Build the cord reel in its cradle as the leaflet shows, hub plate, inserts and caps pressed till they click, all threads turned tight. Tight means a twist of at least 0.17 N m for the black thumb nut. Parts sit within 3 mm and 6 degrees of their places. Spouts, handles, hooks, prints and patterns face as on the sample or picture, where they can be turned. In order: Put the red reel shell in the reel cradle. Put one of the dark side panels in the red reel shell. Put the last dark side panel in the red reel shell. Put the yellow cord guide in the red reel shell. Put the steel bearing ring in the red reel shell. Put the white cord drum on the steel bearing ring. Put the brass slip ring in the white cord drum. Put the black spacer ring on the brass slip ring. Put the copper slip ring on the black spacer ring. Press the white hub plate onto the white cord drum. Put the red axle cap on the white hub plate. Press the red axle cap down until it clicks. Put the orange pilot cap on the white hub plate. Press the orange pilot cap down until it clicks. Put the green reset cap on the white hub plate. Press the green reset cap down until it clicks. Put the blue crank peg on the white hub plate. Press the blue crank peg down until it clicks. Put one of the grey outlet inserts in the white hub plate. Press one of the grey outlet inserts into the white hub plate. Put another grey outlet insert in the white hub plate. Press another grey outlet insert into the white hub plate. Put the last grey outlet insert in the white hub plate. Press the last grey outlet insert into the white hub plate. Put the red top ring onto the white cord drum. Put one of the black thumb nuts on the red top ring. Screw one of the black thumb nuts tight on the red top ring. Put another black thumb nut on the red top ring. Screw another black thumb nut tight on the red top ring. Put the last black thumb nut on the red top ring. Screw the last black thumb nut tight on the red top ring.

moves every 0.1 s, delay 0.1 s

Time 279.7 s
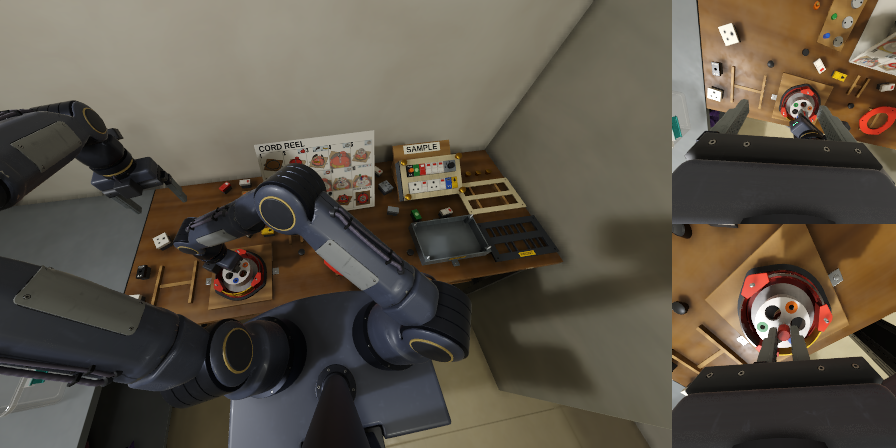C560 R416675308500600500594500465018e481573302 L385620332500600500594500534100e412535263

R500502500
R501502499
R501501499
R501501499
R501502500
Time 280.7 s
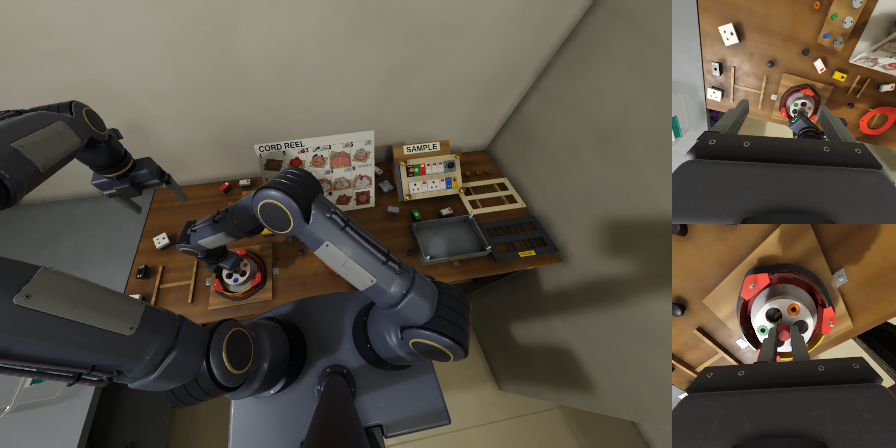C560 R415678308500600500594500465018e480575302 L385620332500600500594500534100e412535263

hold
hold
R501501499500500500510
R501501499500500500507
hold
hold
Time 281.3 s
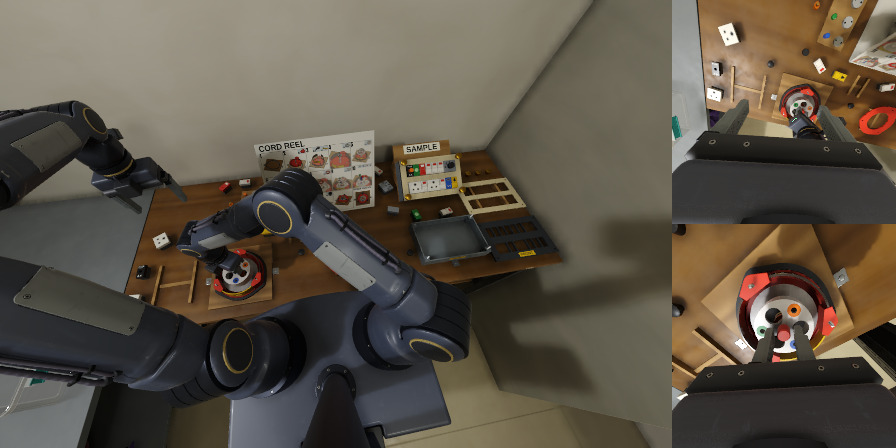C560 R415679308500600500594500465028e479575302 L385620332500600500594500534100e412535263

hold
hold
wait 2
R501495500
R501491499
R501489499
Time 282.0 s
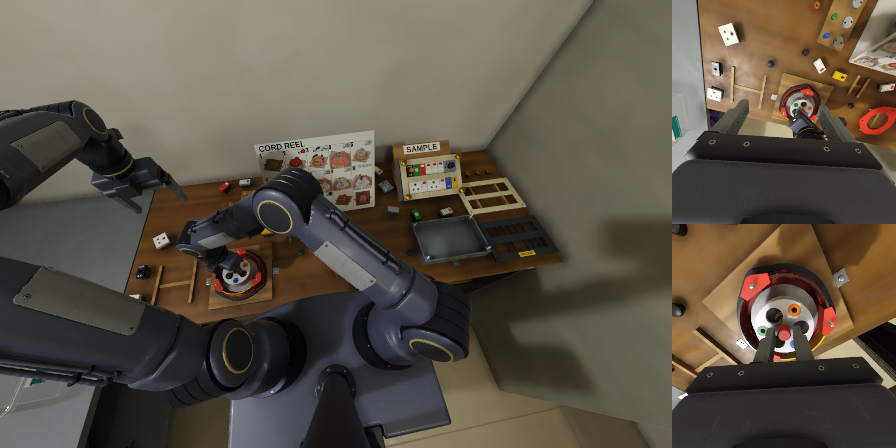C560 R415678308500600500594500465025e480575302 L385620332500600500594500534100e412535263

R502490499
R501493499
R501497499
hold
R501500499500500500482
hold
R501499499
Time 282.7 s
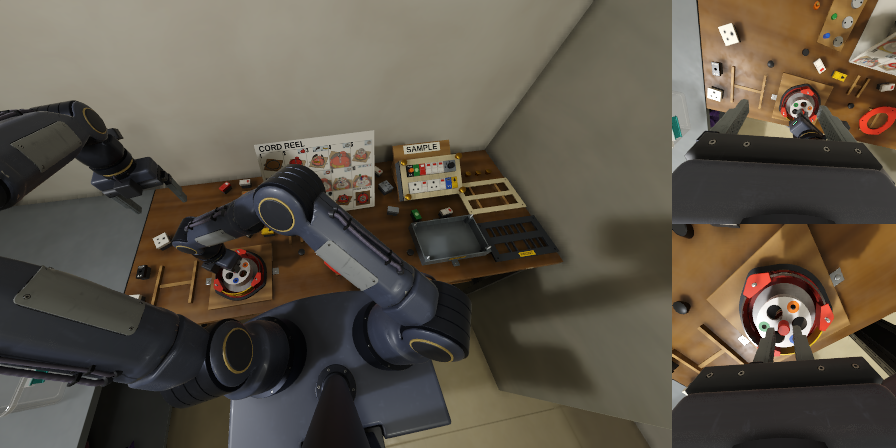C560 R415675308500600500594500465025e481573302 L385620332500600500594500534100e412535263

hold
hold
hold
R501500500
R501502500
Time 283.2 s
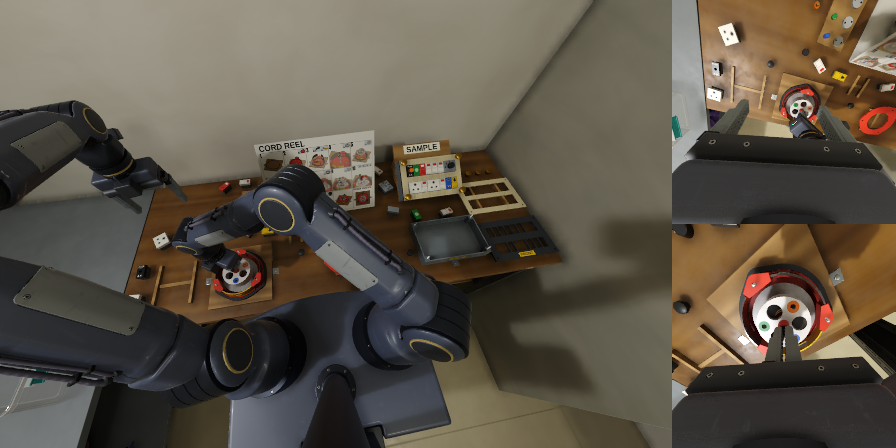C560 R415675308500600500594500465003e481573302 L385620332500600500594500534100e412535263

R501505499
R501507499
R501507499
R502510499
R501513499
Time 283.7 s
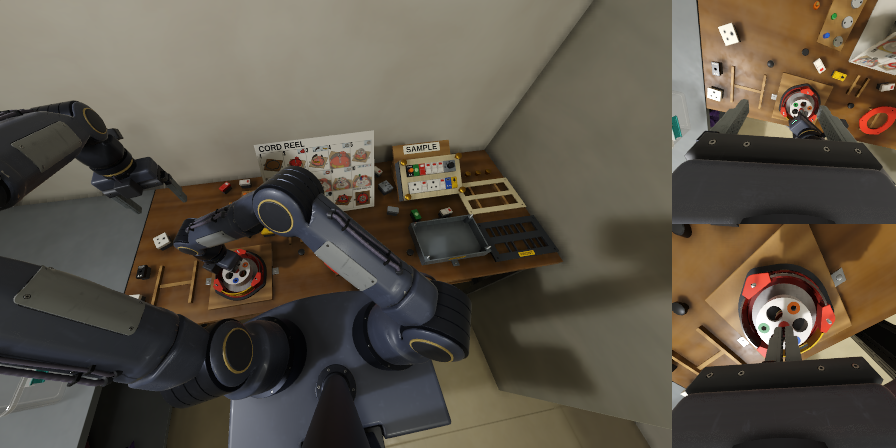C560 R415676308500600500594500465003e480574302 L385620332500600500594500534100e411535263

R501514499
R501515499
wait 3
R501510499
R502502499
R505489501
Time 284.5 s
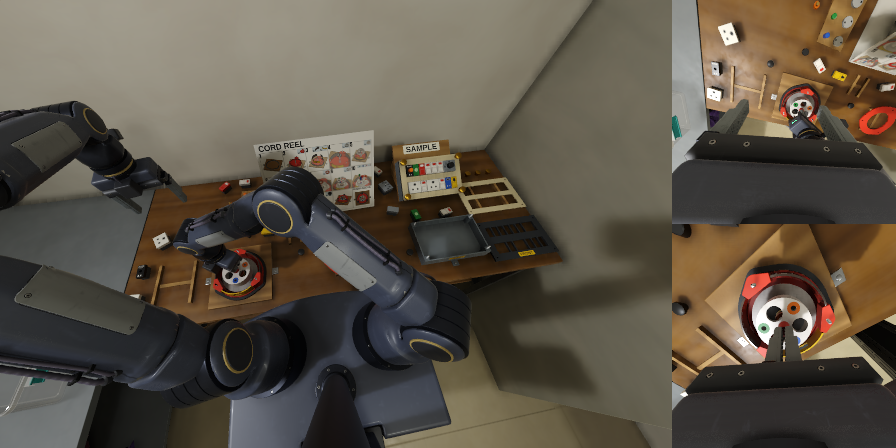C560 R415676308500600500594500465003e479574302 L385620332500600500594500534100e411536263

R511475503
R524469506501499501500e523473508
R536475510500498500500e530471512
R544481515500497500500e534472513
R548484516500497500500
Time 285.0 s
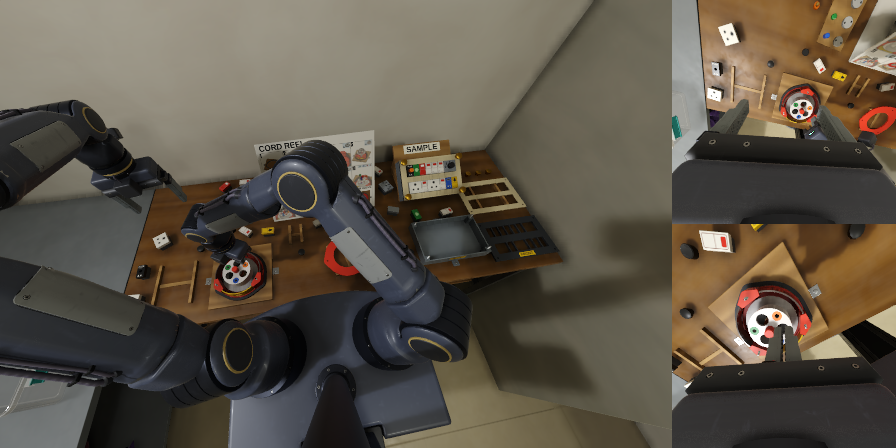C560 R427665312500600500594500467003e489563305 L385620332500600500594500534100e412536263

R550485516500497500500
R549484515500497499500
R549485515500497499500
R550485516500497500500
R549485516500497500500
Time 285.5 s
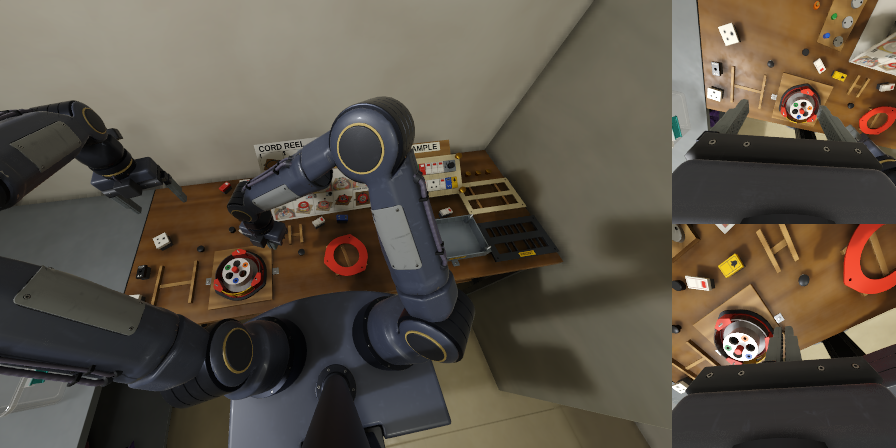C560 R453657321500600500596500473003e511549309 L385620332500600500594500534100e412535263

R548485516500497499500e542487503 L502500500
R548485516500497499500 L502503503
R549485516500497499500 L504507509501501500500
R550485516500497500500 L506514518501502500500
R548485515500497500500 L508521525500502501500
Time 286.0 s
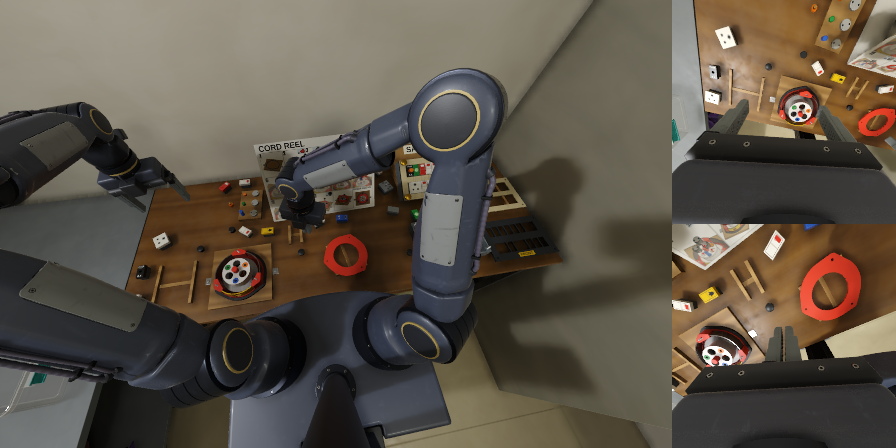C560 R479649330500600500598500479003e534541309 L386623335501600500595499533100e411536265

R548485516500497500500 L510526533500503501500
R548486516500497499500 L511529536500503500460
R550485516500497499500 L511532538500503500460
R549485516500497500500 L511532538501503500460
R548485515500497500500 L511530538501503500500
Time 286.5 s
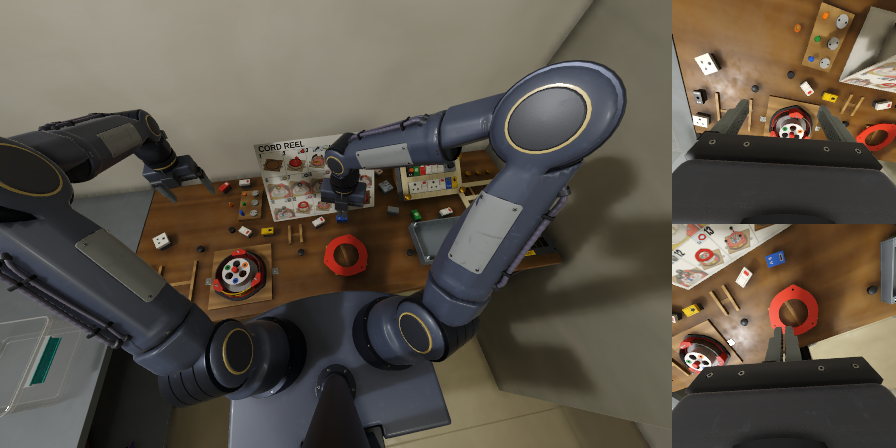C560 R505641339500600500599500484003e555537301 L391639354500600499596500528094e409545284

R549485515500497499500 L511531538501503500460
R549485516500497499500 L511531538501503500460
R548485516500497500500 L511532539501503500470
R548485516500497500500 L511531539500504501500
R549485516500497499500 L510531538500504501500
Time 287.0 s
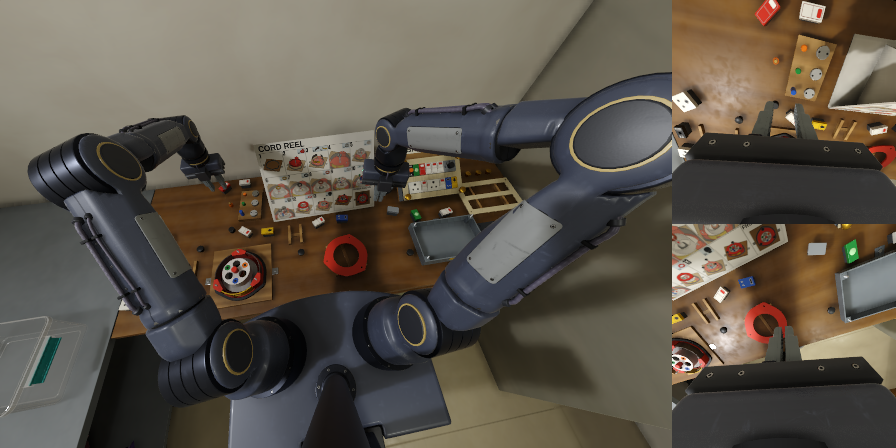C560 R532633348499600500599501490003e567535291 L396656376500600500598500522028e410561304

R548485516500497499500 L509533535501503500500
R548485515500497500500 L508535532501503500500
R547485515500497500500 L506537524501502500500
R546486515500497499500 L504537515
R543486514501497499500 L502530507
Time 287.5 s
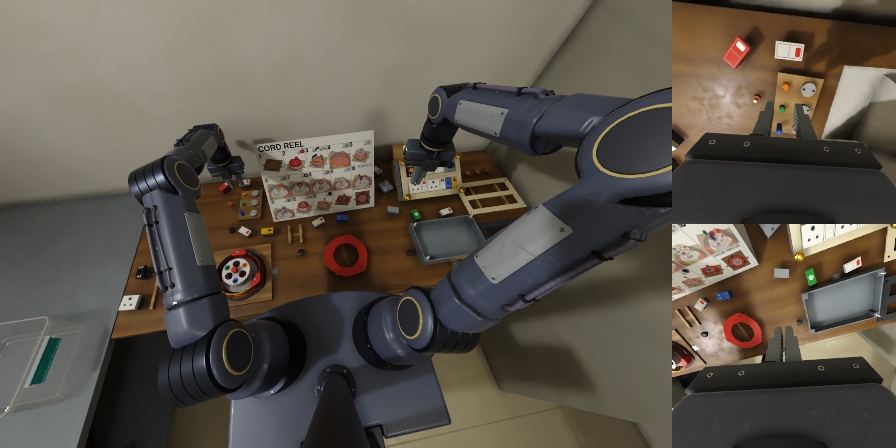C560 R558625358500600500600500496003e572535286 L401676393500600500599500517028e415586320

R537488512501498500500 L501520502
R527491508500498500500 L500511499
R517495504 L499506499
R507497501 L499502499
hold
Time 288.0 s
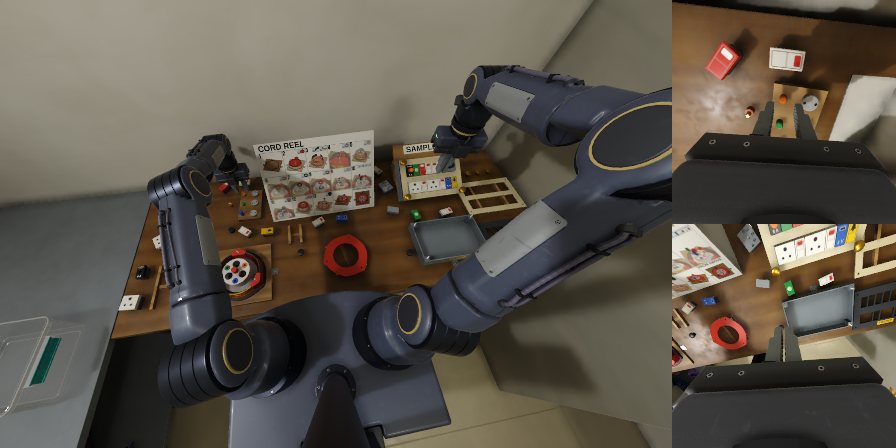C560 R573620363500600500600500499003e574536288 L401684394500600500599500517028e415595323

R500499499
hold
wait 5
R498500499
hold
hold
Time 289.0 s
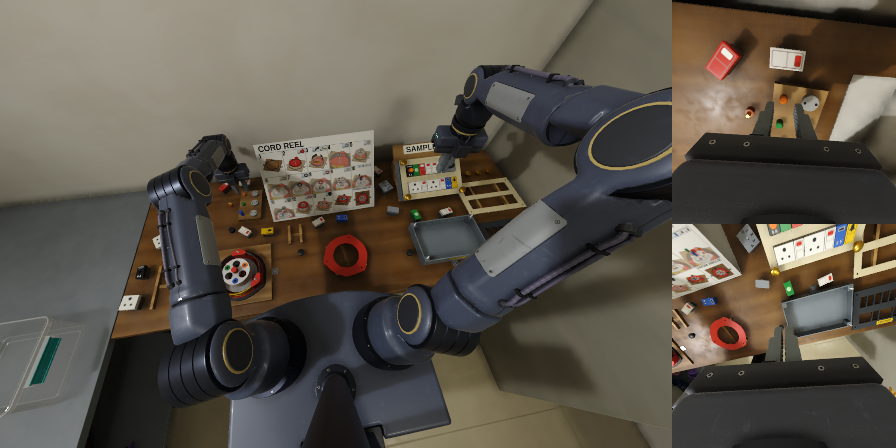C560 R573620363500600500600500499003e574536288 L401685394500600500599500517028e415595323

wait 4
L500503499
L499508500
L499512500
L500514500
L500512500
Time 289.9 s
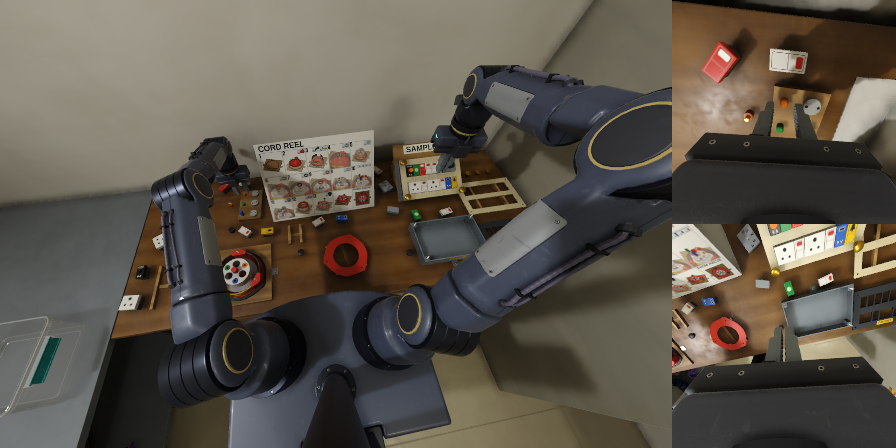C560 R573620363500600500600500499003e574536288 L401688394500600500599500517028e415598323

L500509499
hold
hold
L500499499500500500479
hold
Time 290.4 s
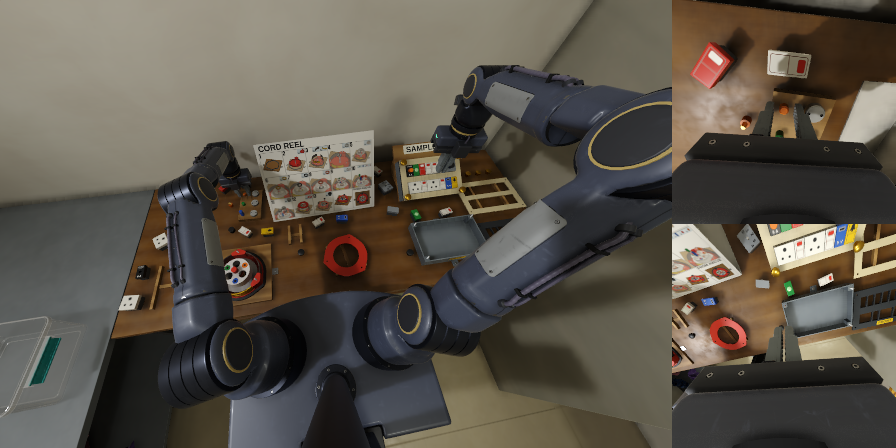C560 R573620363500600500600500499003e574536288 L401692395500600500599500517028e416601324

hold
hold
hold
hold
hold
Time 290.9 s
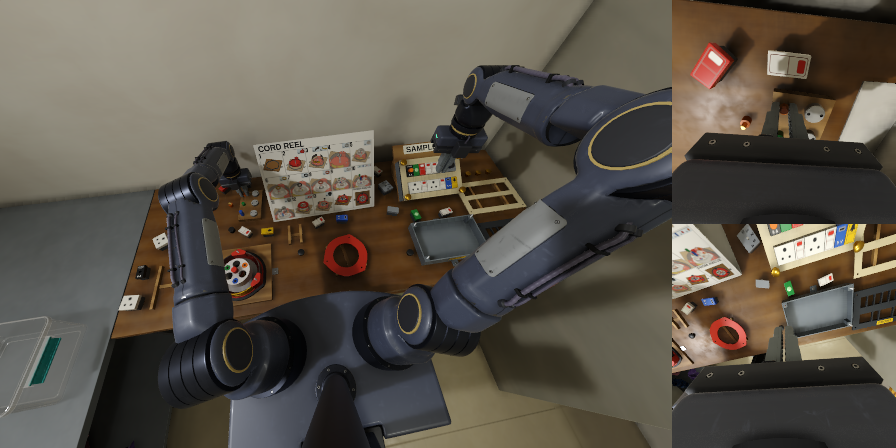C560 R573620363500600500600500499003e574536288 L401692395500600500599500517012e416602324

hold
L500494498500500500495
L500486498
L501474498
L501464495
L503463486
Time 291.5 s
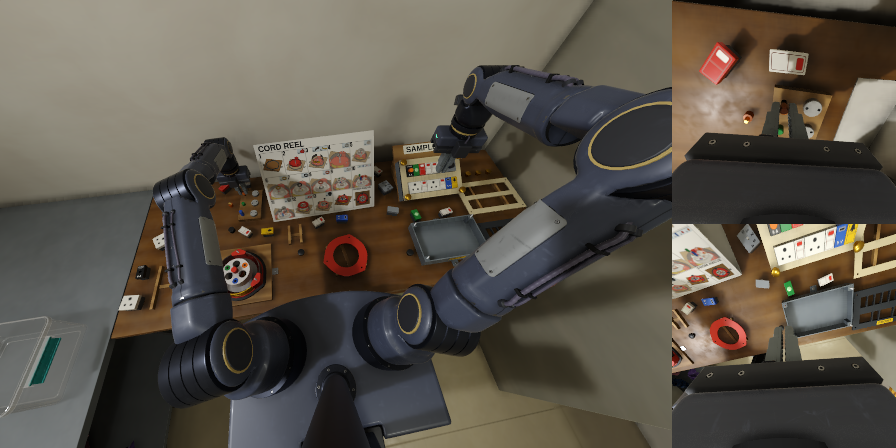C560 R573620363500600500600500499003e574536288 L401686394500600500599500517012e416597323

L505469475
L509480463
L511488452
L512494448
L512495447
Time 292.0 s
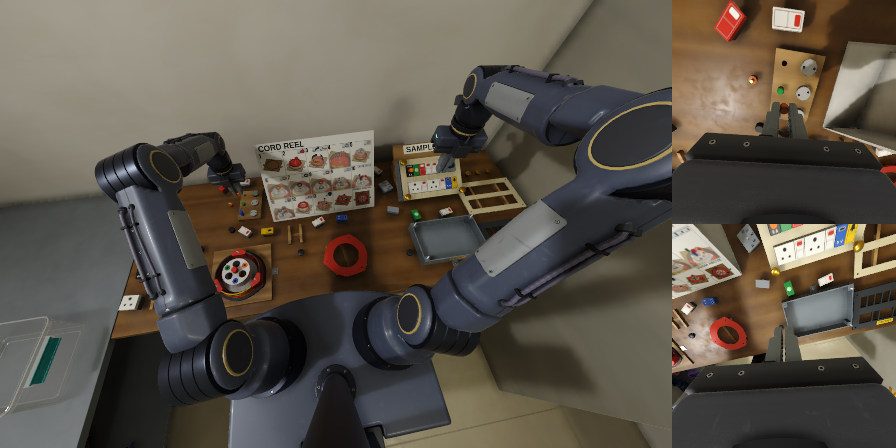C560 R573620363500600500600500499003e574536288 L404673379500600501599500517012e413571313

L512496447
L512497448
L513497448
L512496448
L512496448
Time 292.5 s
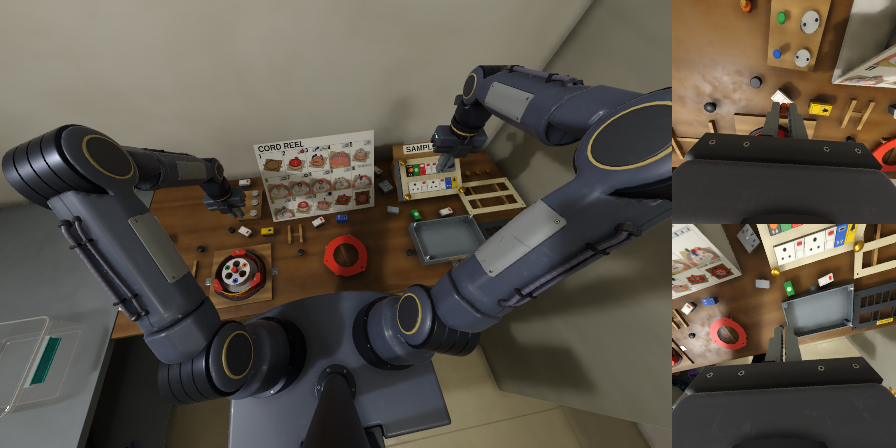C560 R573620363500600500600500499003e574536288 L411670351500600501599500517012e414553299

L512496448
L513496448
L512497449
L510500456
L508504466
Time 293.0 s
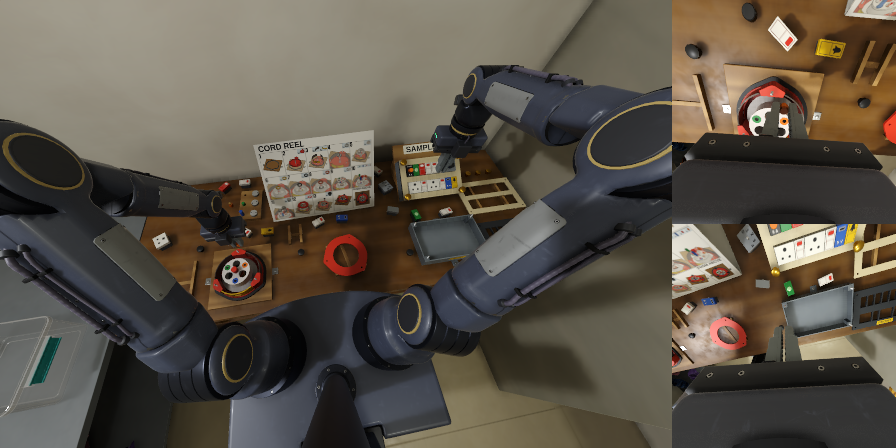C560 R573620363500600500600500499003e574536289 L418669324500600500599500517012e416542285

L505511478
L502516489
L500514495
L500509498
L500505499
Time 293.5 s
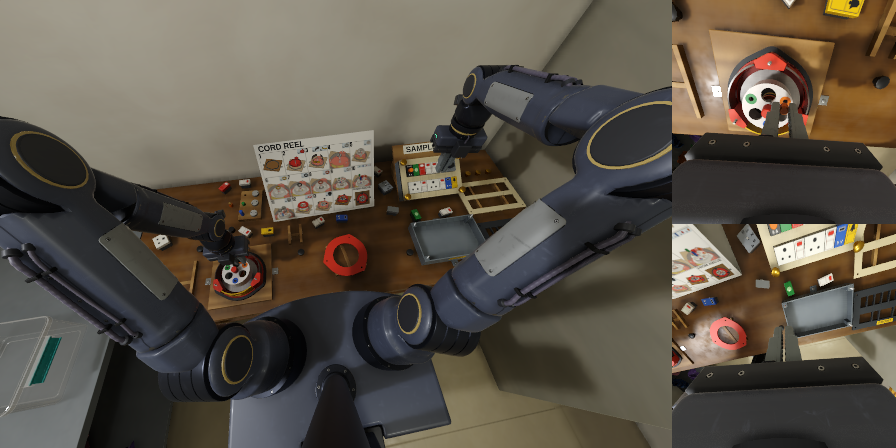C560 R573620363500600500600500499003e574536289 L420674313500600500599500517012e417542286

L500503499
L500502500
L500501500
hold
L500500499
